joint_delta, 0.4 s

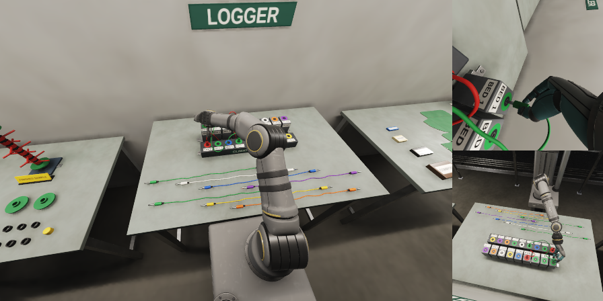R joints 6 51 34 74 -87 15 8, 701 159 991, 61 -36 -71, 52 85 2, 1, tips 12 31 104, 13 51 105, 6 38 53. Torso joints 579. Base. Camera 16 147 1546, 63 -10 -77, -16 -99 0

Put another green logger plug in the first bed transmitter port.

R489505482536182527897499t505529485i506471484m500500499 B500500500
